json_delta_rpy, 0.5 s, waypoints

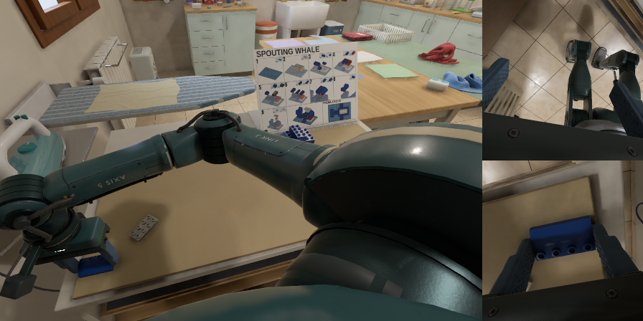R 433 23 853, 1 -1 -100, 53 85 0, 62. L 301 282 1125, 0 0 -100, 0 -100 0, 110. Base. Head -45 43. Camera 88 -59 1308, 52 -52 -68, -71 -71 0

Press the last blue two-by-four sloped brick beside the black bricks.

{"right": {"position": {"x": -3.7, "y": -26.3, "z": 63.6}, "rotation": {"roll": 0.3, "pitch": 0.1, "yaw": 6.7}, "grip": 0.47}}
